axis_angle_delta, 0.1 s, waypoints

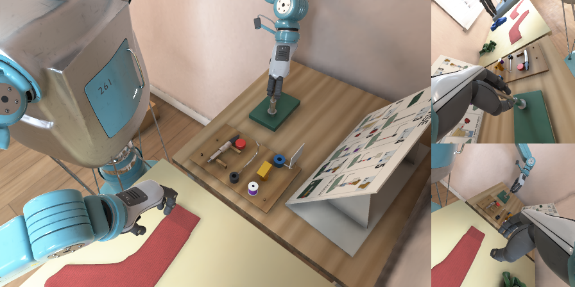R 387 -299 977, 0 0 -100, 38 93 0, 41, tips 15 19 124, 24 74 126, 6 75 125. L 529 183 901, 0 1 -100, -12 99 1, 13, tips 16 -31 124, 25 -58 125, 6 -61 125. Base. Camera 607 -470 1507, -24 56 -79, 95 31 -7

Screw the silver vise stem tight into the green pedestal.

right position: 0.0 0.0 -0.1; rotation: -0.22 -0.09 -0.97 0.7; gripper: 4.1; thumb: 0.0 0.0 0.0; index: 0.0 -0.1 0.0; middle: 0.0 0.0 0.0
left position: 0.1 -0.2 0.0; rotation: -0.02 -0.01 1.00 20.9; gripper: 2.0; thumb: -0.1 0.0 0.1; index: -0.1 -1.0 -0.2; middle: 0.0 -0.3 0.0
base: 0.0 0.0 0.0
